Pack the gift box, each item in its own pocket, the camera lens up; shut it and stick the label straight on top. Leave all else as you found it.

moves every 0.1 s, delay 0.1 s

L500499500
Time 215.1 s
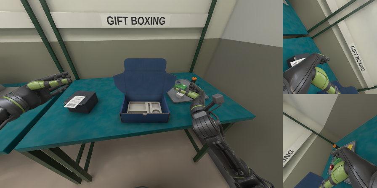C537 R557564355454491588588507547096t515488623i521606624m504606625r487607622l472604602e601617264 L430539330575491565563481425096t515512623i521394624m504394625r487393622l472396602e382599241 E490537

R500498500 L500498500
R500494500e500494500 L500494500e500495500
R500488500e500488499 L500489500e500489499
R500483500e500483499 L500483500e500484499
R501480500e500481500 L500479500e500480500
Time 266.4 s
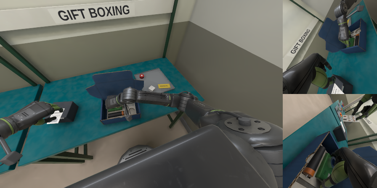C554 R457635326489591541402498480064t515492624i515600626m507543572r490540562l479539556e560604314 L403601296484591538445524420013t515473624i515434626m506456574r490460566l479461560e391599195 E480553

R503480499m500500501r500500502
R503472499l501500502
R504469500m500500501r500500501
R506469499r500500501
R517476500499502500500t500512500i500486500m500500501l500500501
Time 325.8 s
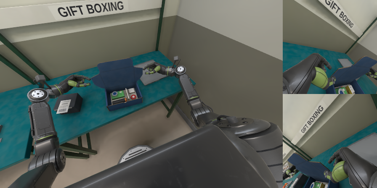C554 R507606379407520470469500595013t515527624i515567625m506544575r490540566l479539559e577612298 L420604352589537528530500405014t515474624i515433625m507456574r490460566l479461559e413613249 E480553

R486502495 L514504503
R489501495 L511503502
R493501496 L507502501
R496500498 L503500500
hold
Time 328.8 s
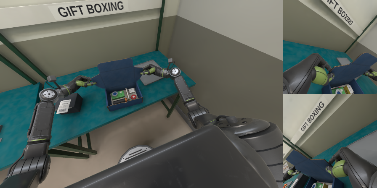C554 R500608377407519470470500595000t515541624i516554625m506544565r490540558l479540553e574614297 L426607354588537528530500405000t515462624i517449625m507456566r490460559l479460553e403609244 E480553

Rm500501498r499501499l500501499 Lm500499498r499499498l500499498e478480496
Le479480498
Re504498501 Le484483499
Rr500502499l500501499e516492504 L500500499r500498499
Re525484507
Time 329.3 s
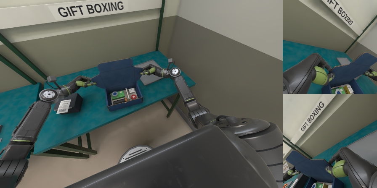C554 R500608377407519470470500595000t515541624i516554625m506545563r490541556l478541551e575614297 L426607354588537528530500405000t515462624i517449625m507455563r490459556l478459551e391599241 E480553

Re527481508
Re525479509
Re522479509
Re518479509
Re516479509
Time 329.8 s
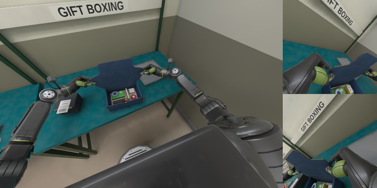C554 R500608377407519470469500595000t515541624i516554625m506545563r490543556l478542551e590601302 L426607354588537528530500405000t515462624i517449625m507455563r490457556l478459551e391599241 E480553

R501498500e513480509
Re511480509
R501499499501502500500e510484505 L501500498500499500500
R501499497501506500500e510491499 L501500497500495500500
R501499495500509500500 L502500495500491500500
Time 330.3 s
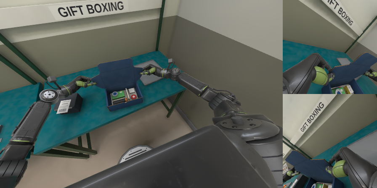C554 R500608377406519472471500596000t515541624i516554625m506545563r490543556l478542551e596593305 L426607354588537530532500405000t516462624i517449625m507455563r490457556l478459551e391599241 E480553

R502499493500513500500 L503500493500486500500e493499483
R501499492500516500500 L504501492499484500500e495501482
R501499492500516500500 L506500491500484500500e503509484
R500499492500515500500 L507500492501484500500e516522486
R500499492500516500500 L507500494501484499500
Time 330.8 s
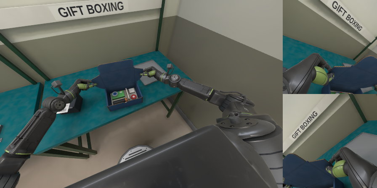C554 R501608375402519497497500600000t514542624i516554625m506545563r490543556l478542551e603589302 L427608351577538551555501417000t515461623i517449625m507455563r490457556l478459551e389600233 E480553

R499499491500517500500 L507499494500483499500
R498500490500517500500 L509499493500482499500
R497500488500516500500 L510499492500482500500
R495499486500516500500t504512496 L512499491500482500500
R492499485500516500500 L513499492501482499500e552525499
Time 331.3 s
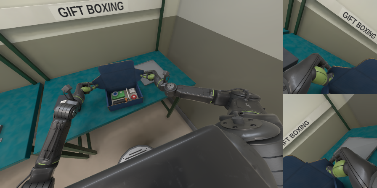C554 R501608371406520528528500596000t514543624i516556626m506545563r490543556l478542551e606584303 L430608349557538573579501438000t514460623i517448626m507455563r490457556l478459551e409618228 E480553

R489499484500514500500 L515498493501482499500t503490497e547519501
R486499485500513500500 L516498494500482499500e545514504
R484499485500511500500 L517498496500483499500e547511506
R484500486499510500500 L516499497501484500500e541507507
R483500488500509500500e474520505 L517499499500486500500e530503509
